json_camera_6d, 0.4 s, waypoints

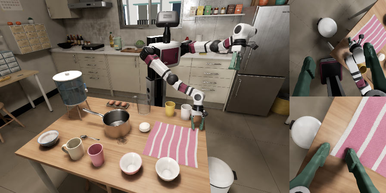R 356 210 954, -1 99 13, -100 -2 8, 34. L 537 -172 838, -7 98 20, -73 8 -68, 100. Camera 687, -3 -87 -50
{"right": {"position": [0.356, 0.210, 0.954], "rotation": [-0.080, 0.133, -0.988, -0.997, -0.016, 0.079], "gripper": 0.034}, "left": {"position": [0.537, -0.172, 0.838], "rotation": [0.680, 0.193, -0.707, -0.730, 0.085, -0.679], "gripper": 0.100}}

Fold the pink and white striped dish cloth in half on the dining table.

{"right": {"position": [0.356, 0.215, 0.957], "rotation": [-0.092, 0.138, -0.986, -0.996, -0.012, 0.091], "gripper": 0.014}, "left": {"position": [0.538, -0.169, 0.836], "rotation": [0.680, 0.194, -0.706, -0.729, 0.086, -0.679], "gripper": 0.100}}
